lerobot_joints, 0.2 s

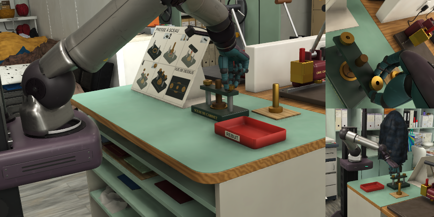R joints 40 55 73 93 -64 40 15, 612 118 111, -2 -1 -100, 84 55 -2, 32, tips 15 24 125, 24 70 126, 6 70 126, -10 40 62, -21 39 57. Torso joints 620. Camera -53 -908 382, 38 89 -27, 91 -41 -7
{"j1.pos": 39.8, "j2.pos": 55.3, "j3.pos": 73.3, "j4.pos": 93.1, "j5.pos": -63.8, "j6.pos": 39.7, "j7.pos": 15.2, "grip.pos": 33, "thumb_x.pos": 15.4, "thumb_y.pos": 23.5, "thumb_z.pos": 124.5, "index_x.pos": 24.0, "index_y.pos": 69.8, "index_z.pos": 125.6, "middle_x.pos": 6.2, "middle_y.pos": 70.3, "middle_z.pos": 125.8, "ring_x.pos": -9.7, "ring_y.pos": 39.8, "ring_z.pos": 61.9, "little_x.pos": -21.3, "little_y.pos": 38.7, "little_z.pos": 56.8, "t1.pos": 619.9}

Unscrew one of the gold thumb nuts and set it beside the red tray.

{"j1.pos": 26.1, "j2.pos": 39.9, "j3.pos": 54.3, "j4.pos": 97.2, "j5.pos": -72.4, "j6.pos": 37.7, "j7.pos": 62.0, "grip.pos": 33, "thumb_x.pos": 15.6, "thumb_y.pos": 24.0, "thumb_z.pos": 124.4, "index_x.pos": 23.9, "index_y.pos": 69.4, "index_z.pos": 125.5, "middle_x.pos": 6.2, "middle_y.pos": 70.0, "middle_z.pos": 125.9, "ring_x.pos": -9.7, "ring_y.pos": 39.4, "ring_z.pos": 64.4, "little_x.pos": -21.6, "little_y.pos": 39.6, "little_z.pos": 58.7, "t1.pos": 620.6}
